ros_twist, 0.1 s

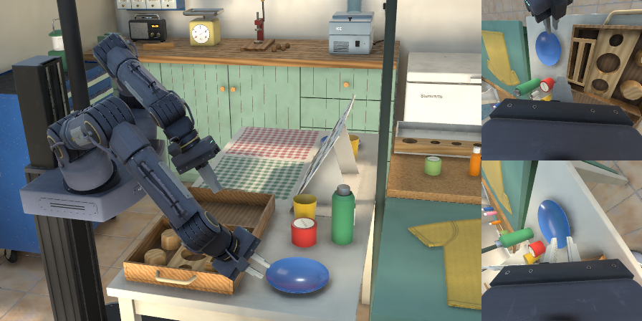R 623 -364 79, 45 54 -71, -46 -54 -71, 18. L 482 -255 229, 50 -1 -86, -86 -1 -50, 0. Base. Camera 931 -1493 844, -27 88 -38, 96 28 -4

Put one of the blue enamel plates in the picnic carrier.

right_twist: {linear: {x: 0.000, y: 0.000, z: 0.000}, angular: {x: 0.00, y: 0.00, z: 0.00}}
right_gripper: {position: 0.018}
left_twist: {linear: {x: 0.000, y: 0.022, z: -0.001}, angular: {x: -0.08, y: 0.01, z: 0.09}}
left_gripper: {position: 0.018}
cmd_vel: {linear: {x: 0.000, y: 0.000}, angular: {z: 0.00}}
